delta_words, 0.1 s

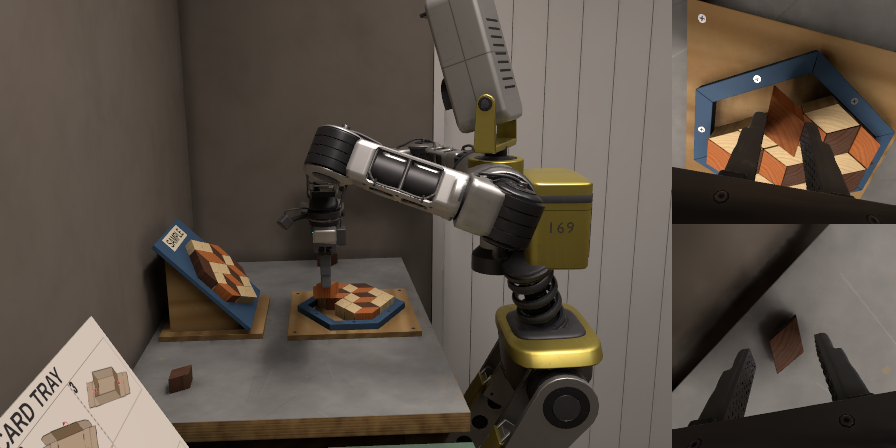R -35 471 1814, 11 98 17, 86 0 -51, 54. L -33 448 1402, 0 100 0, -3 0 100, 32. Base. Camera 538, -1 23 97, 100 2 0

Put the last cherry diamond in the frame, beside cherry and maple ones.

R right 0 L right 1 down 2 tipaway 0 close 3
